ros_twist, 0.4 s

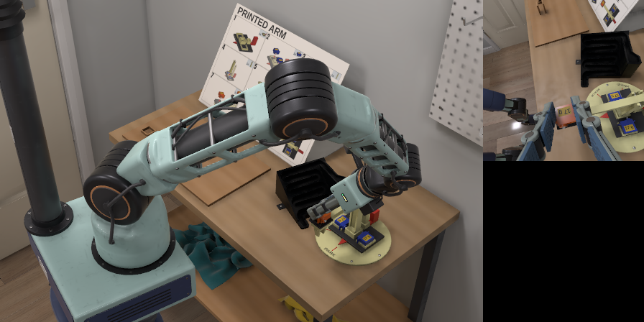R 443 -14 172, -11 59 -80, 99 17 -1, 27. Base. Camera -258 -858 1211, 39 66 -64, 86 -51 0

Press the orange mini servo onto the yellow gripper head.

twist: {linear: {x: 0.006, y: -0.059, z: 0.024}, angular: {x: -0.31, y: -0.30, z: 0.00}}
gripper: {position: 0.000}
cmd_vel: {linear: {x: 0.000, y: 0.000}, angular: {z: 0.000}}
